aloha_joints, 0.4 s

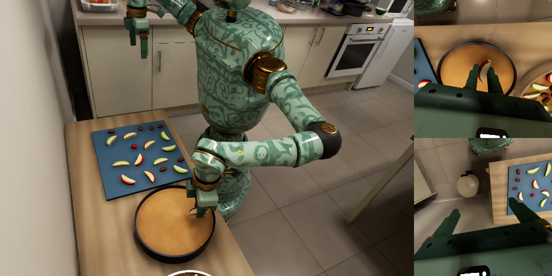R joints 140 43 -101 120 -95 110 -141, 407 -163 271, 0 0 -100, 0 100 0, 110. L joints 94 80 -85 102 120 -104 34, 460 464 82, 0 -1 -100, 35 94 -1, 20. Torso joints 225. Base. Camera 730 792 704, -46 -60 -65, -85 50 14
[1.641, 1.401, -1.492, 1.778, 2.100, -1.809, 0.590, 0.18, 2.435, 0.753, -1.755, 2.093, -1.663, 1.913, -2.461, 1.00, 0.225, 0.000, 0.000, 0.000]

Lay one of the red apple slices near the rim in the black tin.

[1.605, 1.428, -1.494, 1.749, 2.065, -1.759, 0.494, 0.16, 2.435, 0.753, -1.755, 2.093, -1.664, 1.913, -2.462, 1.00, 0.225, 0.000, 0.000, 0.000]
